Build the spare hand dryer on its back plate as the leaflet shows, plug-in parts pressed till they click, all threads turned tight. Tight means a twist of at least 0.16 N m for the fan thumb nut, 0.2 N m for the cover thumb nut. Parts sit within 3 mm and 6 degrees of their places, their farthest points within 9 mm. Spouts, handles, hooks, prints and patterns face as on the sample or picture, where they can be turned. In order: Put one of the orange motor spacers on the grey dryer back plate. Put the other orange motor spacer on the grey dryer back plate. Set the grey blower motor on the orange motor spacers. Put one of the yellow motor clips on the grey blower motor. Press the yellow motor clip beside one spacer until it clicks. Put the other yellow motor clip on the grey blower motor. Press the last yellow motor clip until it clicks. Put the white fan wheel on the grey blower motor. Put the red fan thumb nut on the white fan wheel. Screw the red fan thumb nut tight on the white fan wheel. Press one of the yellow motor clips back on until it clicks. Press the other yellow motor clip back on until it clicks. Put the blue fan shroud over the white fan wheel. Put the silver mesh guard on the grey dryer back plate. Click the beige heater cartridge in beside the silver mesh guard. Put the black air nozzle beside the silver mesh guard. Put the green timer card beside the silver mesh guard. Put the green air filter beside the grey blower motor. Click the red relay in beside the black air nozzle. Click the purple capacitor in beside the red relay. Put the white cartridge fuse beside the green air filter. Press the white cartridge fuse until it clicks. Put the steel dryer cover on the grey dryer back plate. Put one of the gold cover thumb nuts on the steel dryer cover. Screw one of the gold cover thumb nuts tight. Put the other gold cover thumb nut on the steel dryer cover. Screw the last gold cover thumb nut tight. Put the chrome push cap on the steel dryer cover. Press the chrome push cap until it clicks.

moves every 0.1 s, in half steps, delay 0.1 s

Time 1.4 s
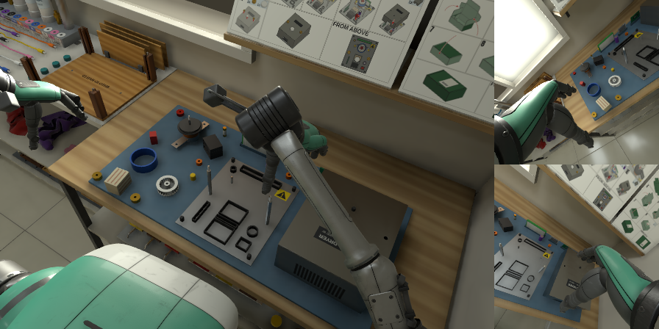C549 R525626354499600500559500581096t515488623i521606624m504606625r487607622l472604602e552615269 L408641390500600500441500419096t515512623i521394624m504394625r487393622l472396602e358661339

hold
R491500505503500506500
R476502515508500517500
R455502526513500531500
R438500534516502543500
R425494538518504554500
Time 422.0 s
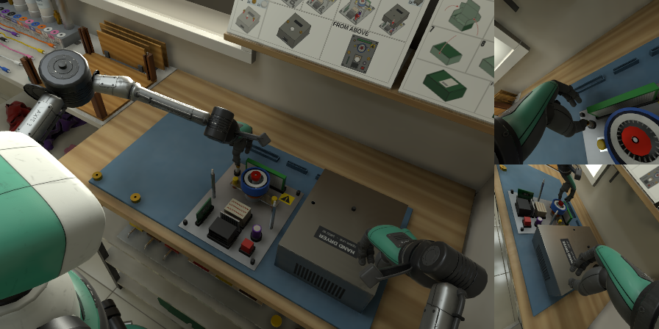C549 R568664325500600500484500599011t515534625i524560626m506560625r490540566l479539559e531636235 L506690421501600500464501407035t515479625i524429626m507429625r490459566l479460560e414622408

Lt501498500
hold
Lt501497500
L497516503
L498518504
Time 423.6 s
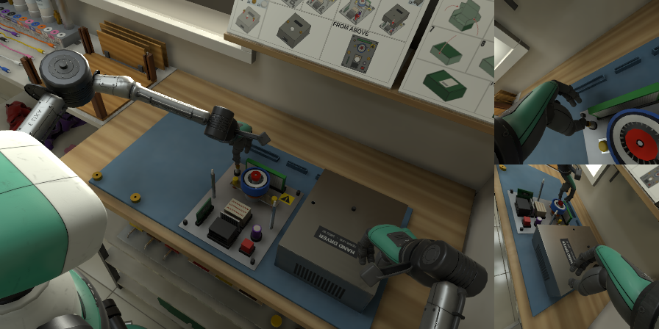C549 R568664326500600500484500599011t515534625i524560626m506560625r490540566l479539559e531635235 L506689422500600500464500407032t515476625i524429626m507429625r490459566l479460560e413621408

hold
hold
hold
hold
hold
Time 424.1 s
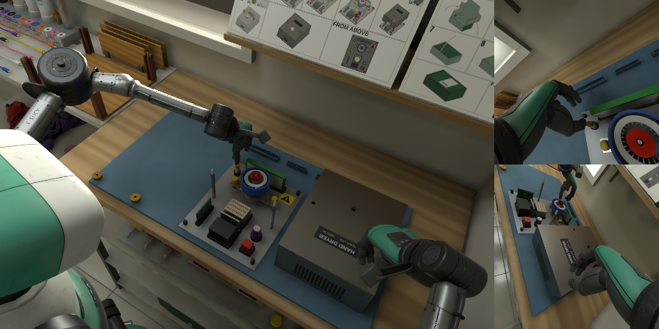C549 R568665326500600500484500599011t515534625i524560626m506560625r490540566l479539559e531635235 L506688422500600501464501407033t515477625i524429626m507429625r490459566l479460560e413621408

hold
R500500500500510500500t500495500i500505500m500505500 L500486500t500505500i500495500m500495500
R501502499499518499500t500490500i500510500m500511500 L503472500500502500500t500511500i500490500m500489500
R500502497497528497500t500485500i500515500m500516500 L520458492497510497500t500515500i500486500m500486500
R502502496499534496500t500482500i500517500m500518500 L540456481497520494500
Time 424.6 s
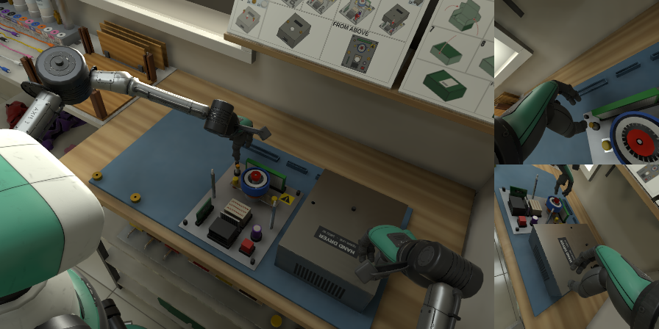C549 R569665325501600499496501600029t515525625i524569626m506569625r490540566l479539559e530635233 L507683421501600500461500408051t515486625i524420626m507419625r490459566l479460560e413619408

R502504496500538497500t500482500i500517500m500517500 L559464472497530491500
R502504496500540497500 L570476469496536490500
R502504496500540497500 L574484468495538489500e529504489
R502504496499538496500e493490484 L576486469495538486500
R502504496497538497500 L576484469495538486500
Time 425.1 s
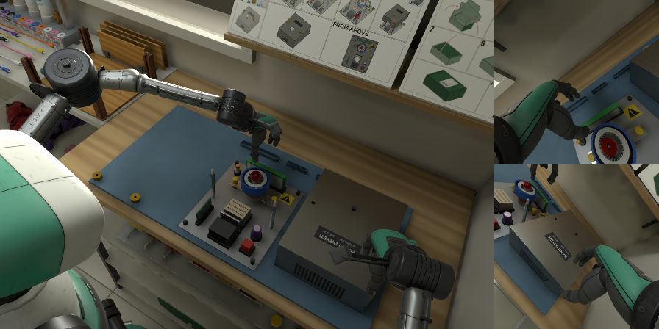C549 R569666324503600498531501595063t515507625i524586626m506586625r490540566l479539559e528634227 L525677413509599495435502424063t515493625i524414626m507414625r490459566l479460560e420620405

R503500497499538496500 L576482469496540487500
R502504496499538499500 L574484468495540489500
R502504496499540499500 L576486467493538487500
R502504496497540497500 L577486468495538486500
R501504499499538496500 L577484468496538487500
